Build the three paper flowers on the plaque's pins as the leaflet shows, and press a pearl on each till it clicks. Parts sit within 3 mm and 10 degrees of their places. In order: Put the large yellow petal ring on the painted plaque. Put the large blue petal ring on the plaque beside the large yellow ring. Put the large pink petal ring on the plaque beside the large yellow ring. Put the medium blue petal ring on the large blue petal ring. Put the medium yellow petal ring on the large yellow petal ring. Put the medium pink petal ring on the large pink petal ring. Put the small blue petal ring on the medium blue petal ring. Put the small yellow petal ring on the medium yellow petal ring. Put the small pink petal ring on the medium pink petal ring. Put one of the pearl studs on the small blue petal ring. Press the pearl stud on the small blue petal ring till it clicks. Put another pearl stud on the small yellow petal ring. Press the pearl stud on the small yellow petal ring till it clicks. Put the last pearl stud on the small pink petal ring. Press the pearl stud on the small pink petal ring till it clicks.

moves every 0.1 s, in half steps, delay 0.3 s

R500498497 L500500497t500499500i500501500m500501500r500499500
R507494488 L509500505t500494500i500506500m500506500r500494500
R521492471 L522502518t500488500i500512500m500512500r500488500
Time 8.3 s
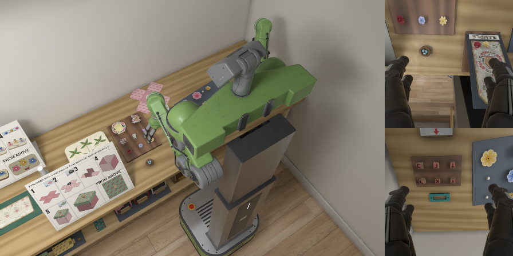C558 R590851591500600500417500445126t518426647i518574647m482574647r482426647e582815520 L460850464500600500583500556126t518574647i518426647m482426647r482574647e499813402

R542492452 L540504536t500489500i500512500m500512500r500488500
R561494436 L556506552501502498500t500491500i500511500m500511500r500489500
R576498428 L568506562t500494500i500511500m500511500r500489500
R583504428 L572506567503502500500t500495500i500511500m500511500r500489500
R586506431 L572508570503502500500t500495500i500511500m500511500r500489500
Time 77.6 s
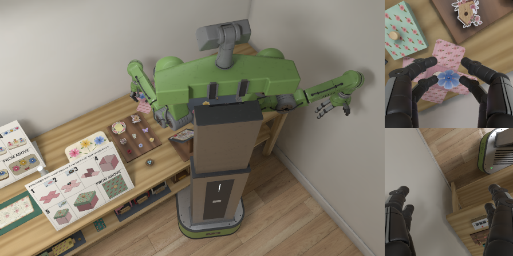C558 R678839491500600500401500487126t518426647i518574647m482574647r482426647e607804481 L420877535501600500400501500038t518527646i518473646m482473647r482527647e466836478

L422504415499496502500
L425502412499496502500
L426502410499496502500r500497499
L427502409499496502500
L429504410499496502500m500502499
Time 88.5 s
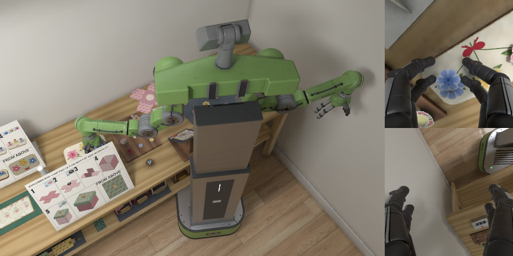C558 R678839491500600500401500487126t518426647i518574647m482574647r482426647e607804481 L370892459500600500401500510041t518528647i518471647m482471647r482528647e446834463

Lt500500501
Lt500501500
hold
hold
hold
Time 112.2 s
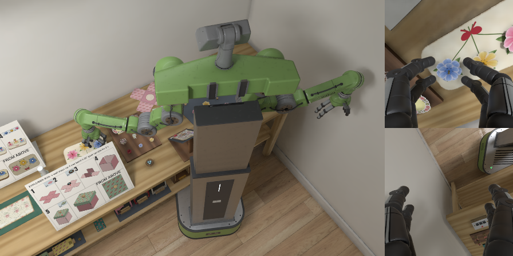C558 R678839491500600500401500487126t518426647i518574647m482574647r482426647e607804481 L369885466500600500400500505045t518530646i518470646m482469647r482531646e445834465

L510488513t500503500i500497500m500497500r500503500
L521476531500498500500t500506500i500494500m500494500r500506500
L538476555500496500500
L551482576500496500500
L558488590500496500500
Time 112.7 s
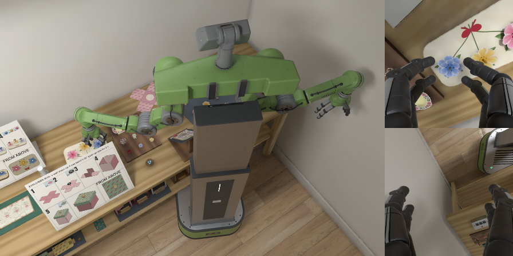C558 R678839491500600500401501487126t518426647i518574647m482574647r482426647e606804481 L371882469500600500400500504050t518533646i518468646m482467647r482533646e447833465

L558490593501494498500
L557492594
L556492593501496498500
L558492593501494498500
L558490593501494498500
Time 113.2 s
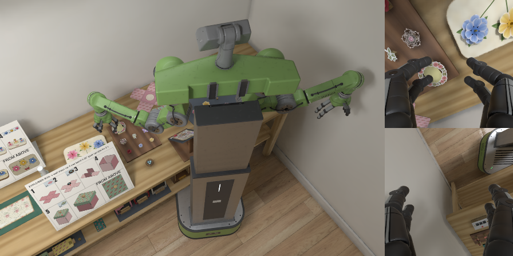C558 R678839491500600500401500487126t518426647i518574647m482574647r482426647e606804481 L386878492499600500400499500056t518536646i518464646m482463647r482536646e457835470

L560490591501496498500
L561488589501496498500
L565488588501494498500
L568488585501494498500
L573486578503496497500
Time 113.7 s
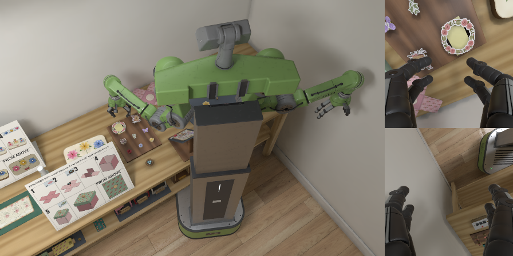C558 R678839491500600500401500487126t518426647i518574647m482574647r482426647e606804481 L402876516499600499400499495056t518536646i518464646m482463647r482537646e462836475

L578484575504496498500
L584486567503494500500
L590488561501494498500
L596490551501496498500
L599494540501496498500
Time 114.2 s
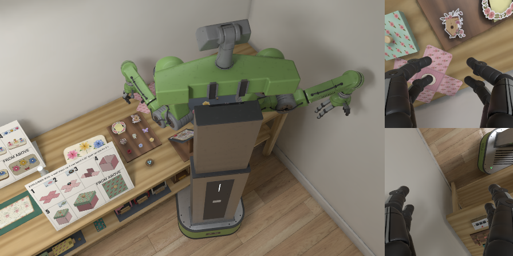C558 R678839491500600500401500487126t518426647i518574647m482574647r482426647e606804481 L422872536499600500400499490056t518536646i518464646m482463647r482537646e466836479

L602498530500494497500
L605500524
L607502516501496498500
L609504507503494497500
L609508500
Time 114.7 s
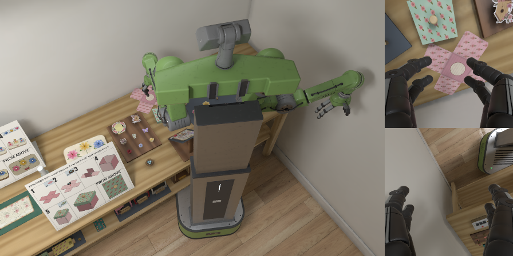C558 R678839491500600500401500487126t518426647i518574647m482574647r482426647e606804481 L449871547499600499401499486056t518536646i518464646m482463647r482537646e473836480

L608512496500496497500
L606516491500494497500
L605518489500494497500
L606520484500496497500
L606522481500496497500
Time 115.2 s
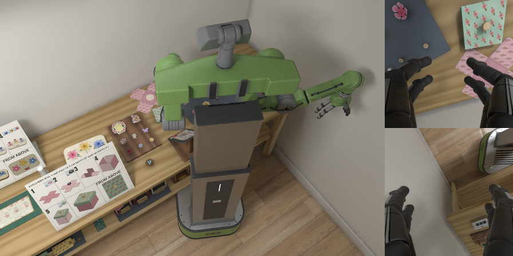C558 R678839491500600500401500487126t518426647i518574647m482574647r482426647e606804481 L477874547499600500402499481056t518536646i518464646m482463647r482537646e478839476

L605526480501496498500
L600528479501496498500
L597532477500494497500
L592536477
L569538482500496497500
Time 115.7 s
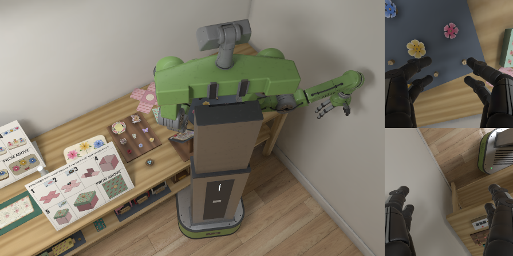C558 R678839491500600500401500487126t518426647i518574647m482574647r482426647e606804481 L505880543499600500403499477056t518536646i518464646m482463647r482537646e482844474

L543532489
L518520494
L505506497
L498500499
hold
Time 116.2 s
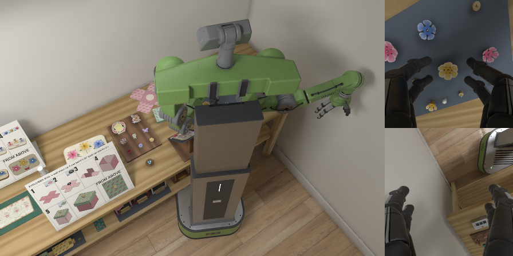C558 R678839491500600500401500487126t518426647i518574647m482574647r482426647e606804481 L521888539499600500403499474056t518536646i518464646m482463647r482537646e484846475

hold
hold
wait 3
L496512499t500495500i500505500m500505500r500495500
L496524499
L497526497t500499500i500502500m500502500r500498500
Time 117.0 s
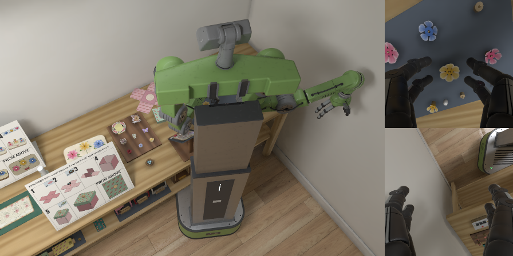C558 R678839491500600500401500487126t518426647i518574647m482574647r482426647e606804481 L521888539500600500403500474056t518536646i518464646m482463647r482537646e484846475

L498520499t500499500i500502500m500502500r500498500
L498512499t500499500m500502500
hold
Li500501500r500499500
hold
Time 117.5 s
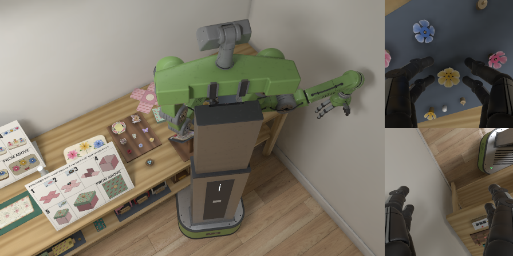C558 R678839491500600500401500487126t518426647i518574647m482574647r482426647e606804481 L521894539500600500403500474049t518533646i518468646m482467647r482533646e483847474

Lt500497500i500502500m500503500r500498500
L500498497t500495500i500505500m500505500r500495500
hold
Lt500499500i500502500r500498500
Lt500499500i500501500m500502499r500499500
Lm500501500r500499500
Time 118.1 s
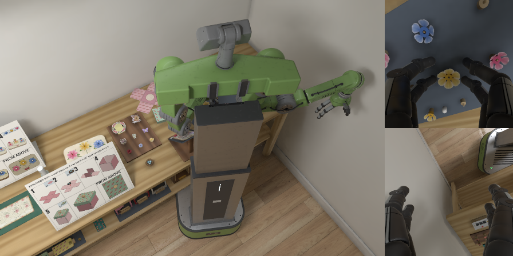C558 R678839491500600500401500487126t518426647i518574647m482574647r482426647e606804481 L521894539500600500403500474039t518527646i518472646m482472647r482528646e483847473

hold
Lr500498500
hold
Lr500498500
Lr500498500
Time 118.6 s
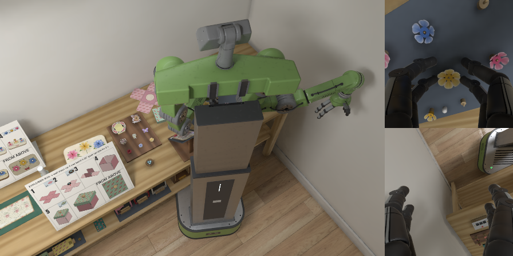C558 R678839491500600500401500487126t518426647i518574647m482574647r482426647e606804481 L521894539500600500403500474038t518526646i518473646m482473647r482528646e483847473

hold
L497498497m500501499r500498500
L497496497
L498492499r500498500
L498486499
L498482499m500502500r500498500
L498480499
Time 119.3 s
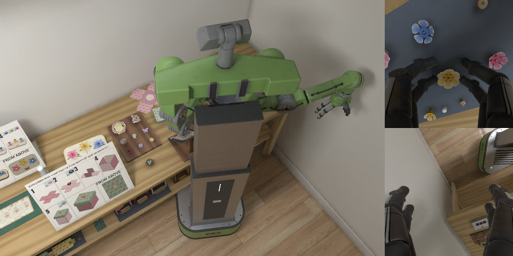C558 R678839491500600500401500487126t518426647i518574647m482574647r482426647e606804481 L521893539500600500403500474038t518526646i518473646m482473646r482527647e483847473

L498482499
L498488499
Lr500497499
hold
hold
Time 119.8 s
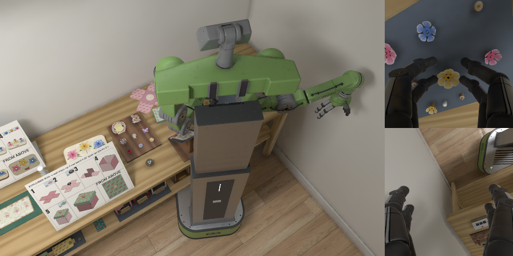C558 R678839491500600500401500487126t518426647i518574647m482574647r482426647e606804481 L521889539500600500403500474038t518526646i518473646m482473647r482527647e484846474

L500508497
L498514496m500503499
L497514497r500498499
L498512499
L498510499m500503500
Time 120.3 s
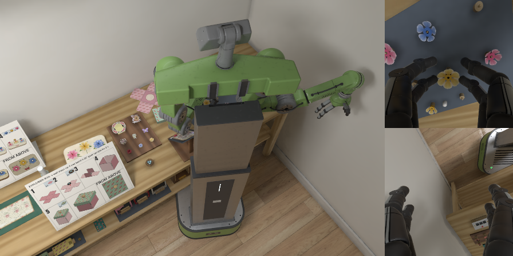C558 R678839491500600500401500487126t518426647i518574647m482574647r482426647e606804481 L521890538500600500403500474038t518526646i518473646m482473647r482526647e484846474

L498508499
L498506499
L498506499r500498500
L498504499
L498504499
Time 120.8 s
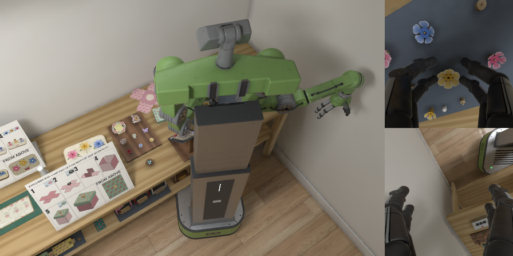C558 R678839491500600500401500487126t518426647i518574647m482574647r482426647e606804481 L521893538500600500403500474038t518526646i518473646m482473647r482527646e483847473

hold
Lm500503499
hold
hold
hold
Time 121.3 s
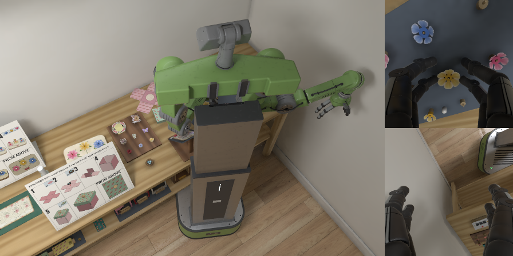C558 R678839491500600500401500487126t518426647i518574647m482574647r482426647e606804481 L521894538500600500403500474038t518526646i518473646m482473647r482527647e483847473

L498496499r500497499
L498492499
L498486499
L498484499
L498480499
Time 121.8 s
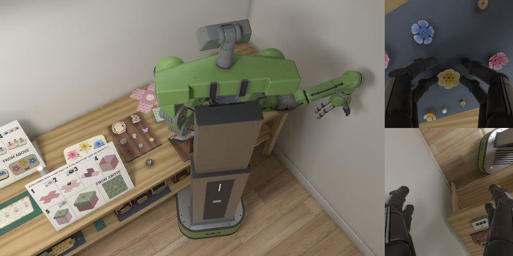C558 R678839491500600500401500487126t518426647i518574647m482574647r482426647e606804481 L521893538500600500403500474038t518526646i518473646m482474646r482527646e483847473

L500480497r500496500
L498486499m500502500
hold
hold
hold
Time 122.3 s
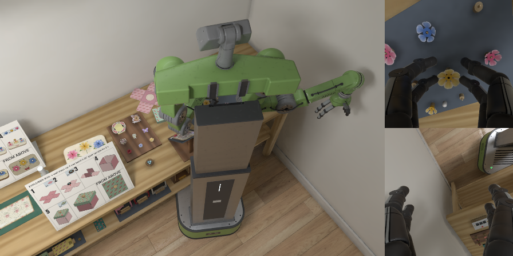C558 R678839491500600500401500487126t518426647i518574647m482574647r482426647e606804481 L521889538500600500403500474038t518526646i518473646m482474647r482527647e484846474

L484484500
L466468506
L439460514500502500500m500503499r500497499
L414462519500504500500
L400466521500504500500
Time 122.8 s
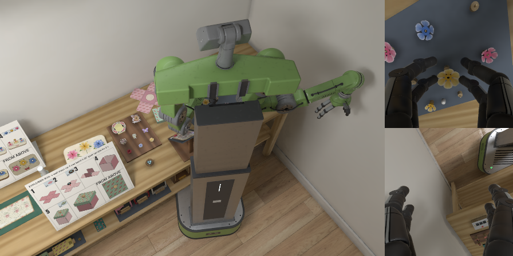C558 R678839491500600500401500487126t518426647i518574647m482574647r482426647e606804481 L518886539500600500403500474038t518526646i518473646m482473647r482526647e483846474

L396472523499504502500
L393478523499504502500
L391482522500504503500
L389486518500504503500m500504499r500498499
L389490515500506503500
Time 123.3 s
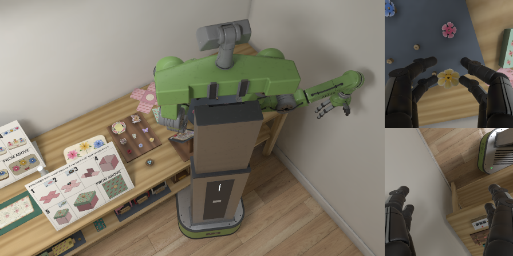C558 R678839491500600500401500487126t518426647i518574647m482574647r482426647e606804481 L493877545501600500403501478038t518526646i518473646m482473647r482526647e480843475

L387492511
L385492504502504501500
L386494497502504501500
L387498489500504503500
L388500482500504503500m500503500
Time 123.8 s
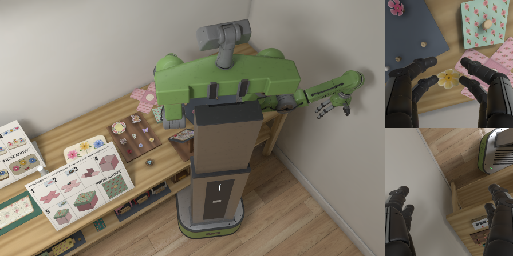C558 R678839491500600500401500487126t518426647i518574647m482574647r482426647e607804481 L464875549501600500402501482038t518526646i518473646m482474646r482527646e476839478

L390500473500504503500
L392502465500504503500r500497500
L395504457499506502500
L399502450
L403502445500504503500
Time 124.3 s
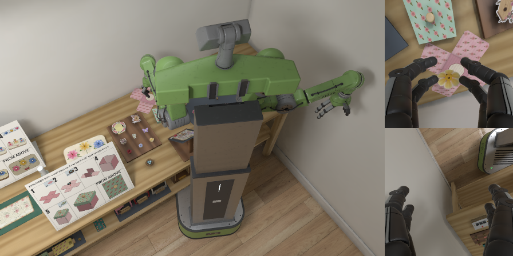C558 R678839491500600500401500487126t518426647i518574647m482574647r482426647e607804481 L436875544501600500401501485038t518526646i518473646m482474647r482527646e469838480

L405504439500504503500r500496499
L409506435499504502500
L411504429499504502500
L412504427499504502500
L416504425499504502500
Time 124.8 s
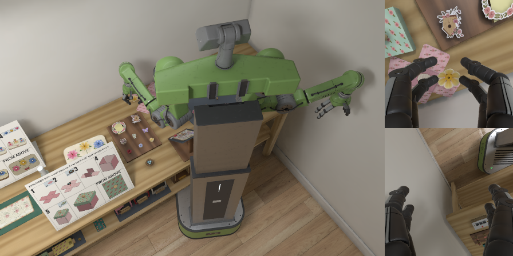C558 R678839491500600500401500487126t518426647i518574647m482574647r482426647e607804481 L410876529501600500401501489038t518526646i518473646m482474647r482527647e462837479

L419504422499506502500
L420504421m500502499
L423504418500504503500
L424504416500504503500
L425504418499504502500
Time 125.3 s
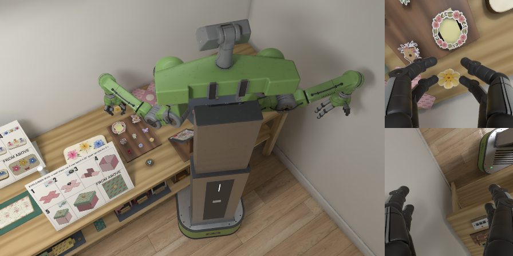C558 R678839491500600500401500487126t518426647i518574647m482574647r482426647e607804481 L388877510501600500400501494038t518526646i518473646m482474647r482527647e454835476

L427504416499504502500
L428504414499504502500
L428506414499504502500
L431508414499504502500
L434510414499504502500m500503499
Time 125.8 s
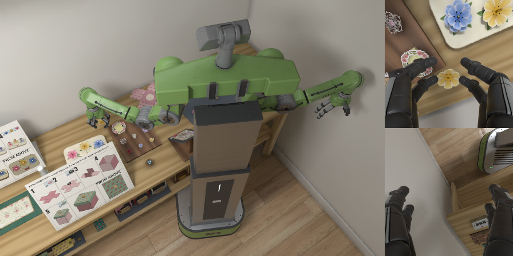C558 R678839491500600500401500487126t518426647i518574647m482574647r482426647e607804481 L369878488501600500400501497038t518526646i518473646m482473646r482526647e442831472

L437514419500504503500
L450518438500504503500
L469520459m500503500
L487514481
L497506495
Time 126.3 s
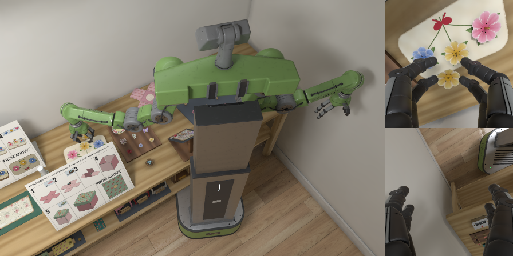C558 R677839491500600500401500487126t518426647i518574647m482574647r482426647e607804481 L352882467501600501400501501038t518526646i518473646m482473646r482526647e428826465

hold
hold
hold
hold
L502498501
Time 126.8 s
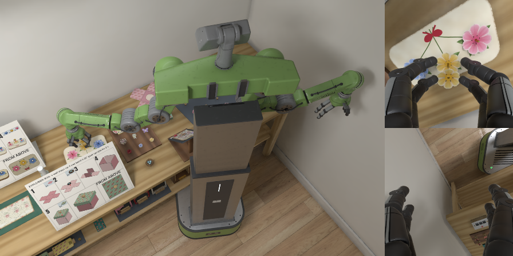C558 R678839491500600500401500487126t518426647i518574647m482574647r482426647e607804481 L350884465500600500400500501038t518526646i518473646m482473647r482526647e427826464

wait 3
L502504491
L501510483m500504499
L501514483
L499514489
L501512496r500497500
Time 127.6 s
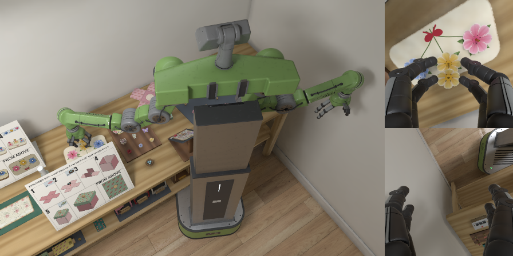C558 R678839491500600500401500487126t518426647i518574647m482574647r482426647e607804481 L350884464500600500400500501038t518526646i518473646m482473647r482526647e427826464

L501506498
L503504500
Lm500503500
L501502498r500497499
L500502500
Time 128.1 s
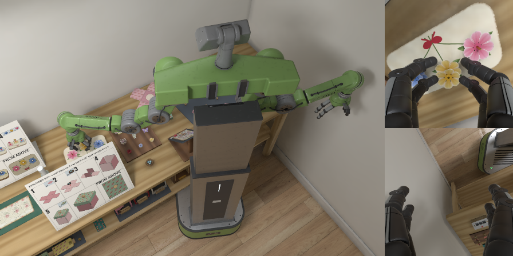C558 R678839491500600500401500487126t518426647i518574647m482574647r482426647e607804481 L350887462500600500400500502038t518526646i518473646m482474646r482527647e427827463

L500504500
L500504500
L501504498
L503506500
L502510501
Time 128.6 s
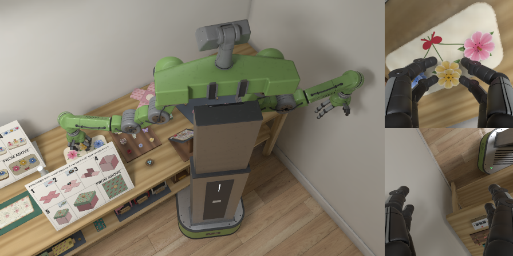C558 R678839491500600500401500487126t518426647i518574647m482574647r482426647e607804481 L350888462500600500400500501038t518526646i518473646m482473647r482527647e427827463

L500514500r500497499
hold
Lm500503499
hold
L502500501
